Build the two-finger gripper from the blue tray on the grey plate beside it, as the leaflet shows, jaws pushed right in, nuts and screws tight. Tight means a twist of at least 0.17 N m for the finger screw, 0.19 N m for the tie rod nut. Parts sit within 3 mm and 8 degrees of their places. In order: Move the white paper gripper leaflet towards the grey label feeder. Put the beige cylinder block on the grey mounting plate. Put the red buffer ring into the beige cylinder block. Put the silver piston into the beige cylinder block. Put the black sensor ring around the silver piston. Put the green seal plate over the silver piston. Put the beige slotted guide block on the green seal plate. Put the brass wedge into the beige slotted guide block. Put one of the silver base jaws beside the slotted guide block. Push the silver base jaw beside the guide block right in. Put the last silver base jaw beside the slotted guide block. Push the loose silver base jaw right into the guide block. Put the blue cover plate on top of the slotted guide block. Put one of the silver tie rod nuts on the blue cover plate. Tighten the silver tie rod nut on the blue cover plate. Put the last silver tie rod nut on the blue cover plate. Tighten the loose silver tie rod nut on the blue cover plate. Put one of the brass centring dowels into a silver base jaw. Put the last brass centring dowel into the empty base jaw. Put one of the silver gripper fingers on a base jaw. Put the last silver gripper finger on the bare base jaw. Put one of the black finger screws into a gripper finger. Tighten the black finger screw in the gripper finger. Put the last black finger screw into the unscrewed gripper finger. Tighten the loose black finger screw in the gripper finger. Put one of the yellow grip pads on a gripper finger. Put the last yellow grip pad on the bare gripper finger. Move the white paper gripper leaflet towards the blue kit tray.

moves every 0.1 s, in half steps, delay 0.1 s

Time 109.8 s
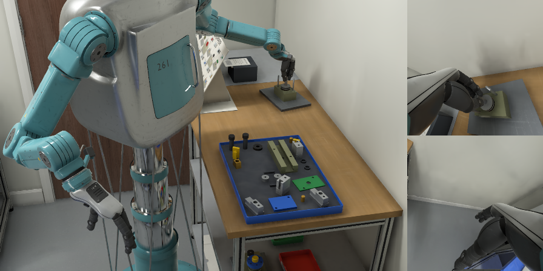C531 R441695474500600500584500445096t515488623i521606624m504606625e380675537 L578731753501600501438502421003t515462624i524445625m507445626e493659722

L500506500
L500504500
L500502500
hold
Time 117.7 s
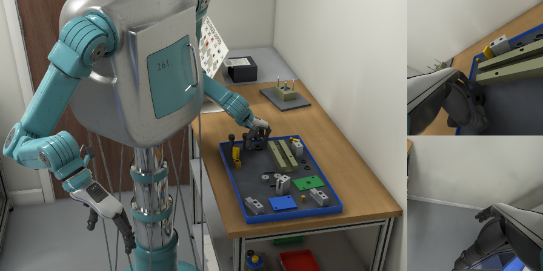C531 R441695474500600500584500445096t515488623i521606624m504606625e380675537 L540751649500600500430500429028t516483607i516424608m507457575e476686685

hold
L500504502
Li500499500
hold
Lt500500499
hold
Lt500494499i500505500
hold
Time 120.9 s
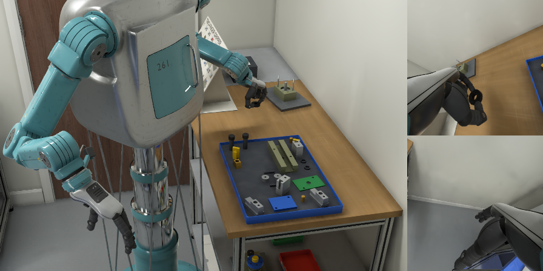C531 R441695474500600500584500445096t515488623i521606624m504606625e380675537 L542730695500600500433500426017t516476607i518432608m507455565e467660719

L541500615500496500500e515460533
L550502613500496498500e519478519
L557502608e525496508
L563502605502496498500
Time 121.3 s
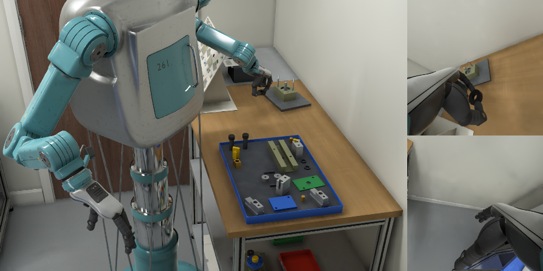C531 R441695474500600500584500445096t515488623i521606624m504606625e380675537 L551730720500600499435499424017t516476607i518432608m507455565e471655723

L570504602502496500500
L575506596500496500500
L575504590e579490510
L577504582502498498500e584486507
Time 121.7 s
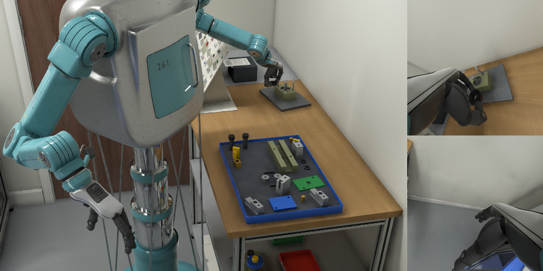C531 R441695474500600500584500445096t515488623i521606624m504606625e380675537 L564731738500600499437499423017t516476607i518432608m507455565e481654725

L561510564502498498500e573496497
L539518538
L515520519
L505512505
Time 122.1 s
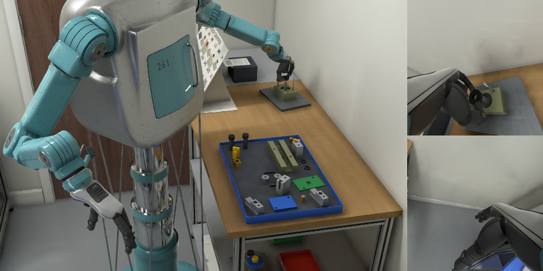C531 R441695474500600500584500445096t515488623i521606624m504606625e380675537 L577734753500600499438500422017t516476607i518432608m507455565e497653725

hold
L500502500500498500500
hold
hold
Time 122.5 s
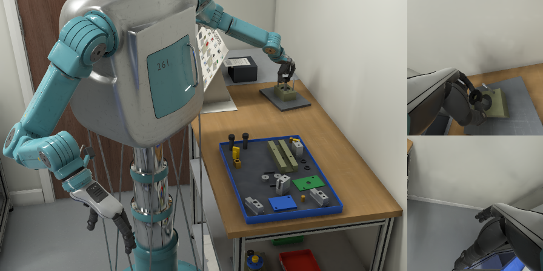C531 R441695474500600500584500445096t515488623i521606624m504606625e380675537 L578735753500600499438500421017t516476607i518432608m507455565e497654724

hold
L500504498
L500508498
L500510498
L500508500
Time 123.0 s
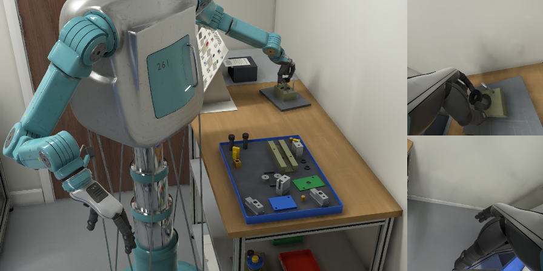C531 R441695474500600500584500445096t515488623i521606624m504606625e380675537 L578736753500600499438500421017t516476607i518432608m507455565e498654724

L500506500
L500506500
L500504500
hold
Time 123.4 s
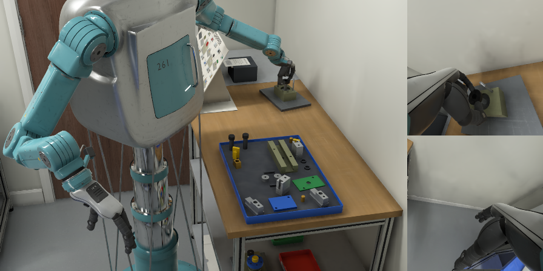C531 R441695474500600500584500445096t515488623i521606624m504606625e380675537 L578737753500600499438500421017t516476607i518432608m507455565e498655723

hold
L500508500
L500516500t501497499
L500516500
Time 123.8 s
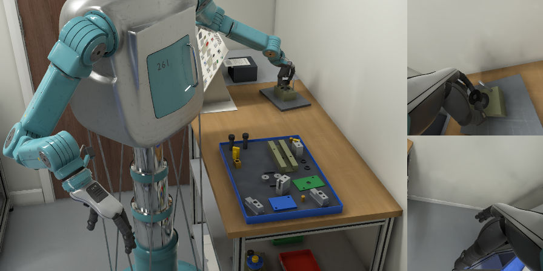C531 R441695474500600500584500445096t515488623i521606624m504606625e380675537 L578739753500600499438500421017t516476607i518432608m507455565e498656723

L500512500
hold
hold
hold
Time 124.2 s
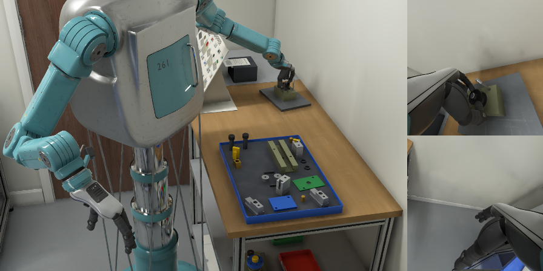C531 R441695474500600500584500445096t515488623i521606624m504606625e380675537 L578741753500600499438500421017t517476607i518432608m507455565e499657722

Lt500498499i500502499
Lt499500500i500501500
Lt500501500i500499500
Lt500502500i500498500
Lt500503500i500498500
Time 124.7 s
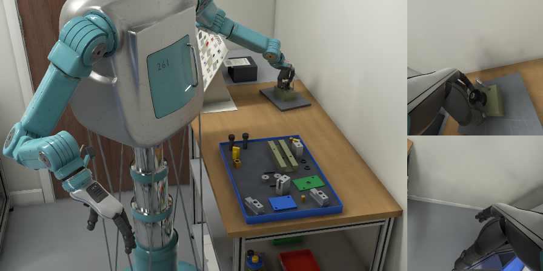C531 R441695474500600500584500445096t515488623i521606624m504606625e380675537 L578741753500600499438500421019t517476607i517431608m507455565e499657722

Lt500503500i500497500
Lt499504500i499496500m500501504
Lm500500506
Lm500501507
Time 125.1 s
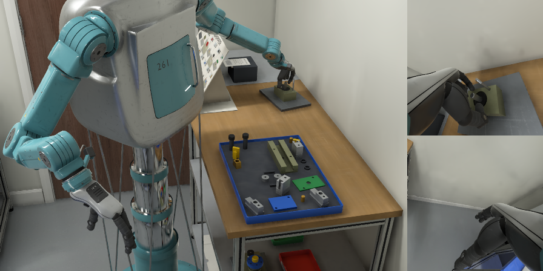C531 R441695474500600500584500445096t515488623i521606624m504606625e380675537 L578741753500600499438500421024t516481607i517427608m507456567e499657722

Lm500500505
Lm500500503
Lm500500502
L500490500
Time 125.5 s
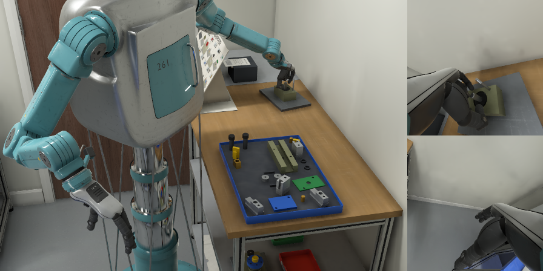C531 R441695474500600500584500445096t515488623i521606624m504606625e380675537 L578741753500600499438500421026t516482607i516426608m507456573e499657722

L500468500
L500446500498500500500
L500430500
L500430500
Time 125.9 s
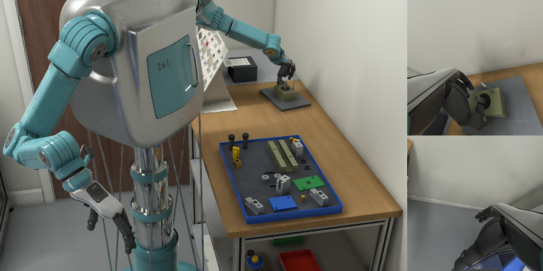C531 R441695474500600500584500445096t515488623i521606624m504606625e380675537 L578735753501600499438500421026t516482607i516426608m507456574e497654724

L500444500e487466520
L500464500
hold
L502496500
